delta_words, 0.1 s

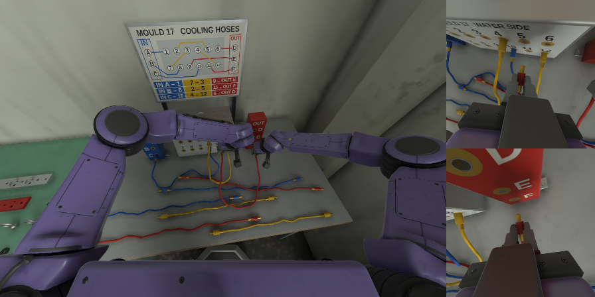R 170 632 467, -20 90 39, 98 16 12, 15. L -7 555 425, -33 87 36, 94 30 15, 15. Base. Head 0 52. Camera 1538, 0 79 62, 100 0 0

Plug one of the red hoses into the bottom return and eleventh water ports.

R left 5 down 3 away 16 ccw 1 close 15 L left 5 down 52 away 14 cw 1 tipright 1 close 15 B500500500 E501499
